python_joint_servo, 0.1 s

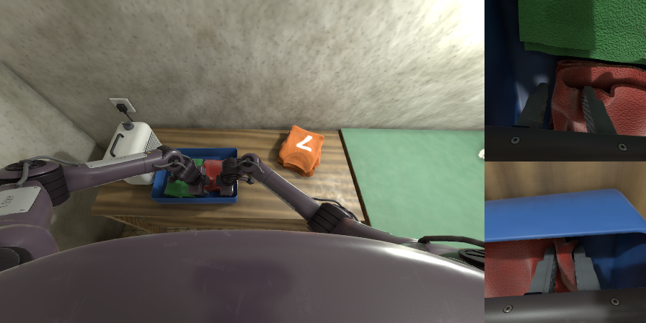R joints 23 2 -50 65 -47 -57 4, 423 81 15, 7 21 -98, -100 2 -7, 19. L joints 52 43 -95 86 -45 -17 32, 424 162 16, 7 -20 -98, 100 -1 7, 38. Torso joints 846. Base. Head 0 60. Camera 122 2 780, 50 0 -87, 0 -100 0
right.servo_j([0.407, 0.029, -0.864, 1.130, -0.828, -1.003, 0.077])
right.gripper.move(0.019)
left.servo_j([0.913, 0.750, -1.656, 1.504, -0.788, -0.302, 0.554])
left.gripper.move(0.038)
torso.move(0.846)
base.move(0.000, 0.000, 0.000)
head.move(-0.001, 1.048)

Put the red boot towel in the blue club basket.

right.servo_j([0.396, 0.029, -0.858, 1.144, -0.845, -1.016, 0.091])
right.gripper.move(0.038)
left.servo_j([0.912, 0.751, -1.655, 1.509, -0.802, -0.298, 0.563])
head.move(0.000, 1.047)
